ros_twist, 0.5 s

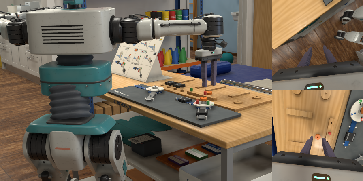R 408 -518 67, 0 0 -100, -71 70 0, 42. L 455 237 162, 0 0 -100, -93 -36 0, 50. Base. Camera -1529 -617 522, 94 22 -24, 22 -98 -4

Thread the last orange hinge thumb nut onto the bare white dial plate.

right_twist: {linear: {x: -0.001, y: 0.000, z: -0.067}, angular: {x: 0.00, y: 0.00, z: 0.00}}
right_gripper: {position: 0.042}
left_twist: {linear: {x: 0.000, y: 0.000, z: 0.000}, angular: {x: 0.00, y: 0.00, z: 0.00}}
left_gripper: {position: 0.050}
cmd_vel: {linear: {x: 0.000, y: 0.000}, angular: {z: 0.000}}
